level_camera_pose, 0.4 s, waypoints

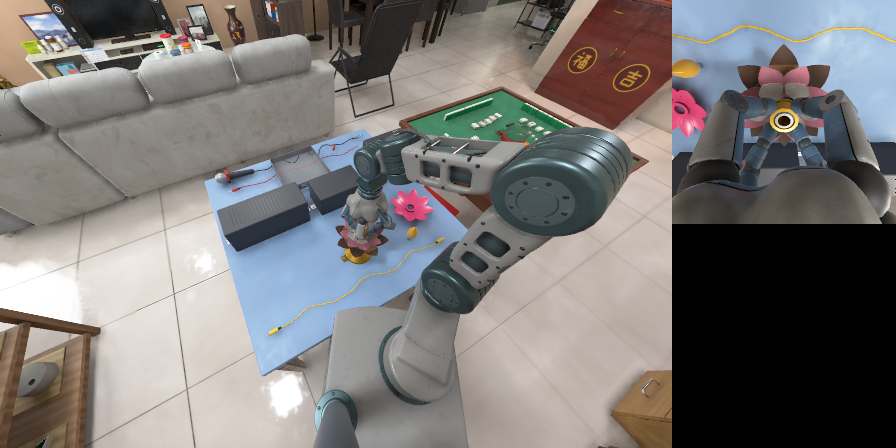R 83 576 378, 0 100 0, -96 0 29, 33, tips 0 -25 156, 26 0 156, 0 26 157, -26 0 157. Base. Head 8 56. Camera 746, 0 83 56, 100 0 0
R521644345500600500404500529033t500500500i500500500m500500500r500500500 B500500500 E500500

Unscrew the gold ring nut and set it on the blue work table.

R521644345500600500418500442018t500513494i481500490m500479489r521500490 E499499
